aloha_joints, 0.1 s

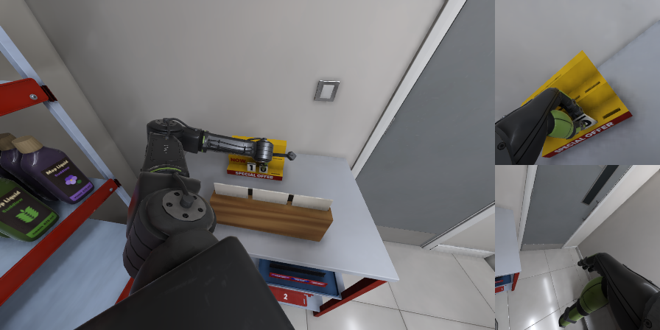R joints 145 51 -94 100 -77 98 -130, 405 -228 500, 0 0 -100, 100 0 0, 96, tips 15 -12 123, 21 106 124, 4 106 125, -13 107 122, -28 104 102. L joints 56 82 -74 111 32 -74 92, 442 508 74, 7 14 -99, -64 -76 -15, 1, tips 16 -39 125, 24 -54 126, 7 -56 126, -10 -43 56, -22 -42 51. Torso joints 452. Base. Head 57 41. Camera 68 72 579, 41 63 -66, 84 -55 0
[0.976, 1.438, -1.287, 1.932, 0.560, -1.286, 1.603, 0.01, 0.016, -0.039, 0.125, 0.024, -0.054, 0.126, 0.007, -0.056, 0.126, -0.010, -0.043, 0.056, -0.022, -0.042, 0.051, 2.538, 0.883, -1.646, 1.738, -1.340, 1.709, -2.278, 1.00, 0.015, -0.012, 0.123, 0.021, 0.106, 0.124, 0.004, 0.106, 0.125, -0.013, 0.107, 0.122, -0.028, 0.104, 0.102, 0.452, 0.000, 0.000, 0.000, 0.991, 0.719]

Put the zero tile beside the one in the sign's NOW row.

[1.065, 1.444, -1.391, 1.937, 0.553, -1.270, 1.631, 0.07, 0.016, -0.035, 0.125, 0.024, -0.058, 0.126, 0.007, -0.060, 0.126, -0.010, -0.042, 0.056, -0.022, -0.042, 0.050, 2.538, 0.883, -1.646, 1.737, -1.339, 1.709, -2.278, 1.00, 0.015, -0.012, 0.123, 0.021, 0.106, 0.124, 0.004, 0.106, 0.125, -0.013, 0.107, 0.122, -0.028, 0.104, 0.102, 0.452, 0.000, 0.000, 0.000, 0.989, 0.719]
